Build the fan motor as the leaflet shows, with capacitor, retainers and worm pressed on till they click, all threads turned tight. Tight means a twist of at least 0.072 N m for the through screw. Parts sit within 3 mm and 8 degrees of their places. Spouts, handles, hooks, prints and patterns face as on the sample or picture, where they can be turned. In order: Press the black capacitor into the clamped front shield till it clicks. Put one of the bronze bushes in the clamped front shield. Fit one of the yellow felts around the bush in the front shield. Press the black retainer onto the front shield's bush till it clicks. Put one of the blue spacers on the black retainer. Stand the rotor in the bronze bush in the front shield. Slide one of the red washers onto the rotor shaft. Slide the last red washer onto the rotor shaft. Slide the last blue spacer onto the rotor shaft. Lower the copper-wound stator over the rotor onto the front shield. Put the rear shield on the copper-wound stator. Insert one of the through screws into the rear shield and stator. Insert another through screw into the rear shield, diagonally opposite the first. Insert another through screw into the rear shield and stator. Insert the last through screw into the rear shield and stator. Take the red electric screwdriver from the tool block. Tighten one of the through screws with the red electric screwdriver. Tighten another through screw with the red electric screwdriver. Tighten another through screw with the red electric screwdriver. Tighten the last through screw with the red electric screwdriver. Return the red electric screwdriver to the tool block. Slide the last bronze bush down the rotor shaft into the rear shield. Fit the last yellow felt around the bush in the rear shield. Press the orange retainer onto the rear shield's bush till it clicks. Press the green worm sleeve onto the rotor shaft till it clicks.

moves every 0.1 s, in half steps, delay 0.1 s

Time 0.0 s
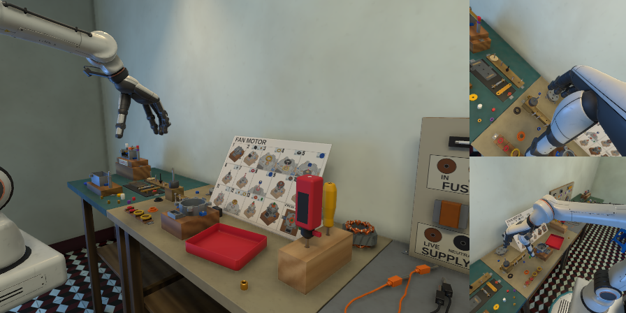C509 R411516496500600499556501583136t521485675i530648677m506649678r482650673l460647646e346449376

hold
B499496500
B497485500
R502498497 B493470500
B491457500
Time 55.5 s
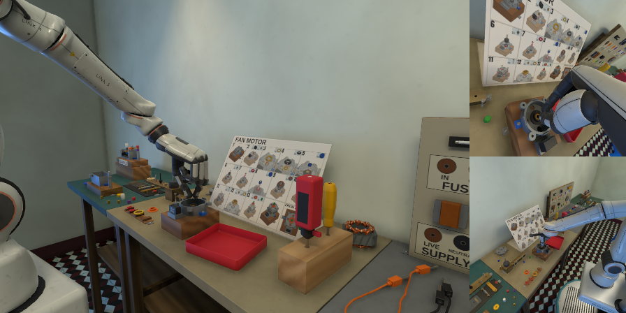C509 R463560453503600499600497498000t522556676i524578678m509561604r486557593l470556583e389448368

hold
Rt500492502i499511502
Rt499472504i498533504
Rt499449503i497549502
Rt500442498i499552497
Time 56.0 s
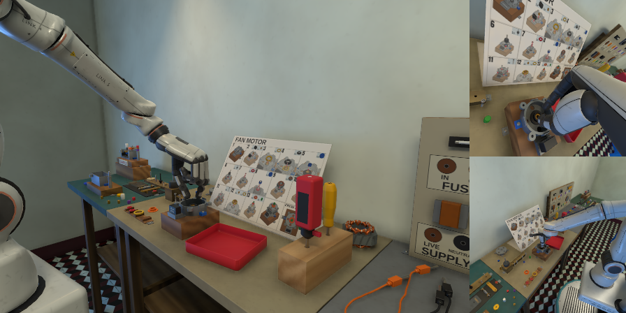C509 R463560453503600499600497497010t521545678i522592681m509562606r486557594l470556584e389448368

Rt501457495i501538494
hold
hold
hold
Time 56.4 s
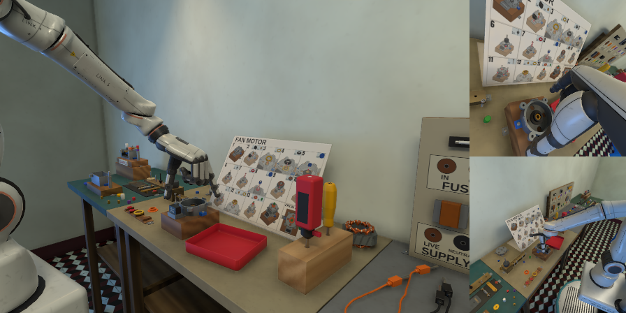C509 R463560453503600499600497497096t521487676i521646677m509562606r486557594l470556584e389448368

Rt500499500
R501498503t500509501i500497501
R498500518500498500500t500515501i500491501
R495500535500494500500t500515501i500488501
R495502551500492500500t500512500i500489500
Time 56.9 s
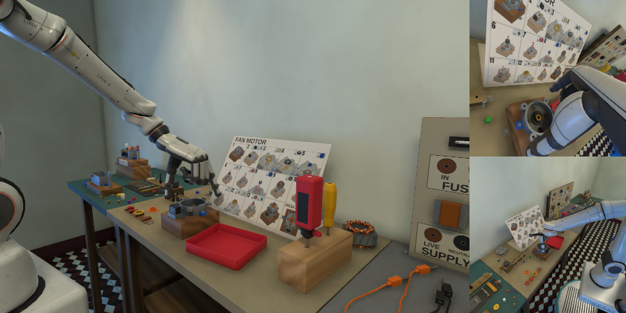C509 R463560455503600499600497498087t522493677i522643678m509562606r486557594l470556584e389448369

R495500558500490500500t500513500i500489500
R492500563502490501500t500514500i500487500
R491500567502488501500t500513500i500487500
R493500569502488501500t500511498i500488500
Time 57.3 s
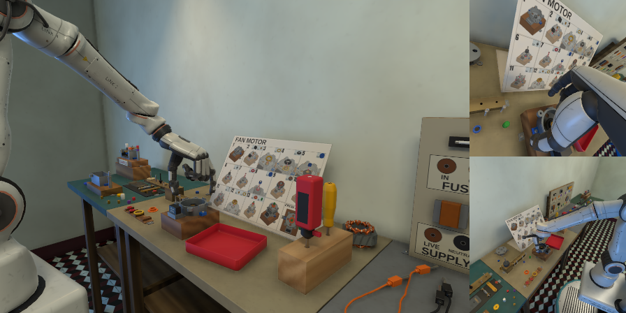C509 R461560468503600499600497505063t522510677i522627678m509562606r486557594l470556584e392449377

R493500569503488499500t500509494i500488494
R491500567503488499500t500510487i500488488
R490500569503488499500t500508486i501488482
R491500567503490499500t500503492i502489485
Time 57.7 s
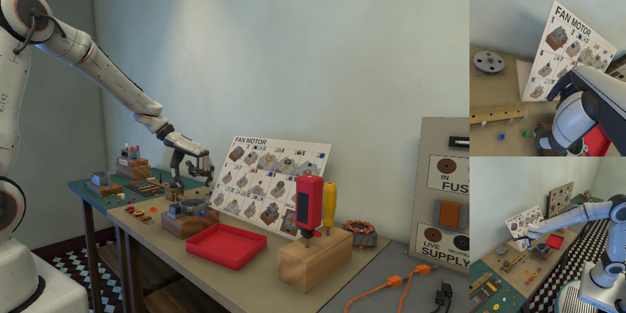C509 R460561484503600499599497514039t522524670i522609672m509562606r486557594l470556584e395452387

R494500567502490501500t502505490i502489491
R494500567502488501500t502510493i501490497
R493498569503488499500t502512494i501491499
R491498567503488499500t501509498
